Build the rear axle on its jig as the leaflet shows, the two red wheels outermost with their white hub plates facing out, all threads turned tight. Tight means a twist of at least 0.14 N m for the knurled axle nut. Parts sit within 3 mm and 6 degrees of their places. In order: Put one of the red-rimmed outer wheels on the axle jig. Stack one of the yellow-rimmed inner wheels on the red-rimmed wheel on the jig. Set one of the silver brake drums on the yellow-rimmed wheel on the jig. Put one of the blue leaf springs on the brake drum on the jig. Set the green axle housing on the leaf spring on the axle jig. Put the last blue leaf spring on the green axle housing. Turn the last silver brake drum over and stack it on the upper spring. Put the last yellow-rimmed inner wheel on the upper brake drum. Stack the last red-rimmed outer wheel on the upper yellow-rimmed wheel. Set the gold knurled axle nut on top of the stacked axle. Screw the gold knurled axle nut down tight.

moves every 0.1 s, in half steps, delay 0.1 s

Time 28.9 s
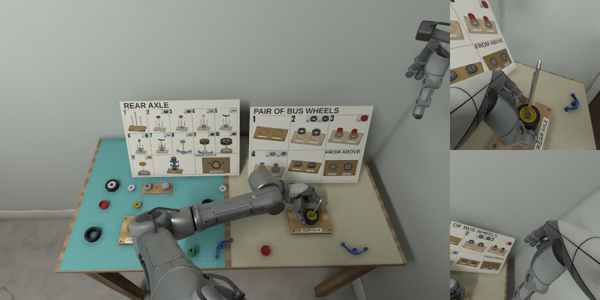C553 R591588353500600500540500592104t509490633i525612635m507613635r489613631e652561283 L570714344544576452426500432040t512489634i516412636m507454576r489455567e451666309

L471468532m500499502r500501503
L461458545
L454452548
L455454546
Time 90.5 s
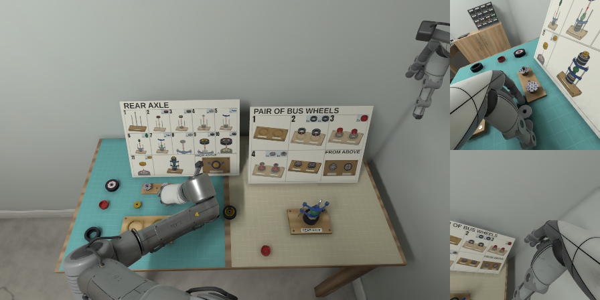C553 R591588353500600500540500592104t509490633i525612635m507613635r489613631e652561283 L451726367500596529600499504019t516474622i517424623m507453580r489457572e424658286

Lt500496500i500504501
Lt500496500
Li500504501
Li500501500r500500499
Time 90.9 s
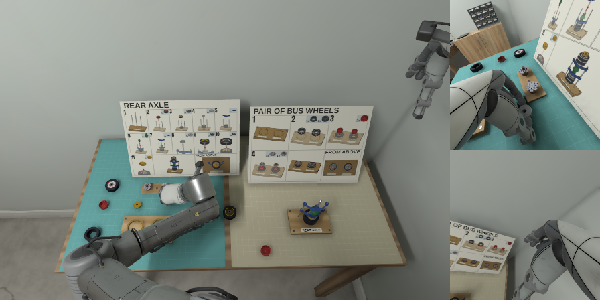C553 R591588353500600500540500592104t509490633i525612635m507613635r489613631e652561283 L451726367500596529600499504013t516469622i518428623m507453580r489457572e424658286

Lt500497499i500502499m500500497r500500497
Lt500497499
Lt500496499i500504499m500500496r500500497
Lm500500497r500500497
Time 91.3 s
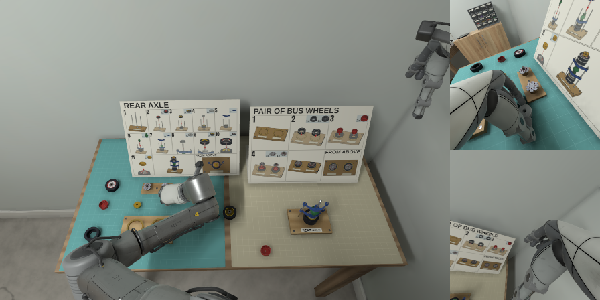C553 R591588353500600500540500592104t509490633i525612635m507613635r489613631e652561283 L451726367500596529600499504012t517468622i518428623m507453578r489457569e424658286

Lm500500497
L501498496m500500497r500499498
L503488496
L503474496
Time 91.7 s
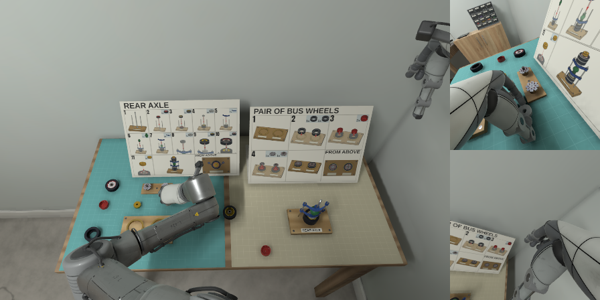C553 R591588353500600500540500592104t509490633i525612635m507613635r489613631e652561283 L451726367500596529600499504011t517468622i518428623m507453574r489456566e424658286

L503450496r500499499
L507432495500504500500i500503499e484472510
L523420493500514500500m500500501e482464513
L544420491500526500500e482462513
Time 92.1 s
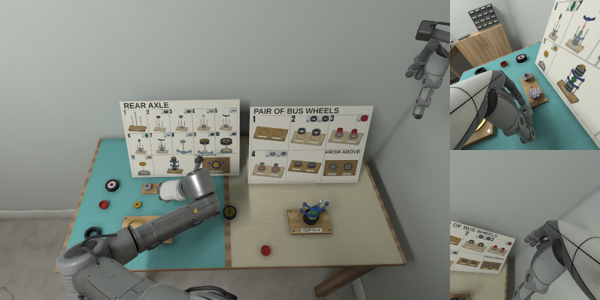C553 R591588353500600500540500592104t509490633i525612635m507613635r489613631e652561283 L452717367501596529600498503011t517468622i518428623m507453573r489455565e422654286

L567432484500540500500e486466514
L584448480500550500500e490472515
L594460478500558500500e496478516
L601468477500560500500t500497499e499482518
